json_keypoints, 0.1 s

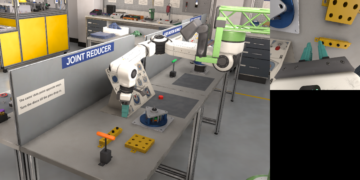R 776 233 951, 4 -3 -100, -18 98 -4, 24. Base. Camera 363 1418 1570, 27 -89 -36, -95 -31 4
{"arm": {"points": [770.2, 236.8, 1070.5, 779.5, 211.5, 951.5, 771.6, 255.1, 949.9]}, "base": [0.0, 0.0, 0.000]}

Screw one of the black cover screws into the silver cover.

{"arm": {"points": [795.6, 263.0, 1047.9, 804.9, 241.5, 928.2, 789.7, 283.2, 927.7]}, "base": [0.1, 0.0, 0.000]}
